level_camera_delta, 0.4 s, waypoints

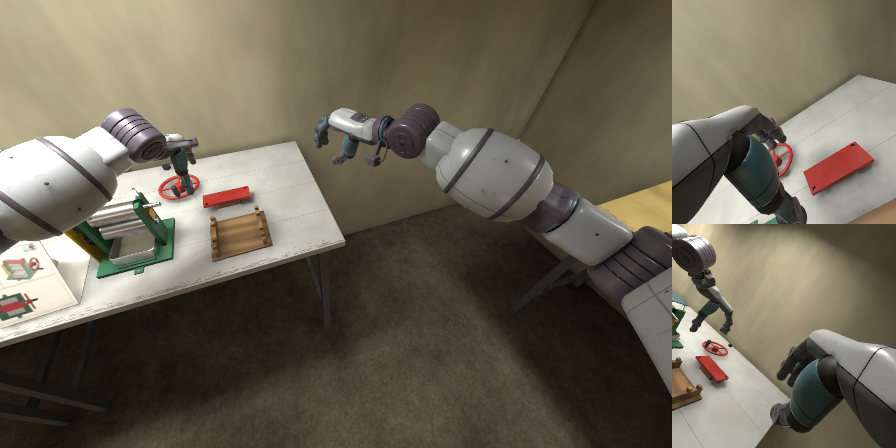R -17 397 630, -40 84 36, -61 -54 58, 38, tips 21 29 153, 33 88 155, 9 87 154. L -439 484 641, -5 99 13, 33 14 -93, 102, tips 21 3 154, 34 -119 155, 9 -120 155. Base. Head 0 48. Camera 660, 0 74 67, 100 0 0

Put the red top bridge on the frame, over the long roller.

R500501500500500500501t500500500 L540577550486499495500t500500500i500500500m500500500 B500500500
